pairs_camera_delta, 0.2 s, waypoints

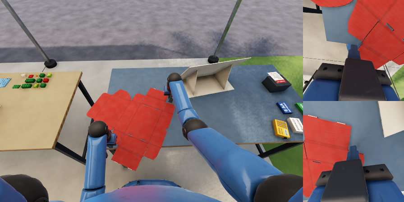R 128 -27 959, 0 42 91, 100 -1 0, 0. L -227 248 762, 0 57 82, 100 0 0, 0. Base. Head 0 54. Camera 1585, 0 -59 -81

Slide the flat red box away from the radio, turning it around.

R: position x=+0 y=+9 z=+12 rotation rx=-0.2 ry=+0.0 rz=+0.0 grip=+1 | L: position x=+0 y=+8 z=+12 rotation rx=-0.2 ry=+0.0 rz=+0.0 | base forward=+0 left=+0 turn_left=+0.0 | head pan=+0.1 tilt=+0.0
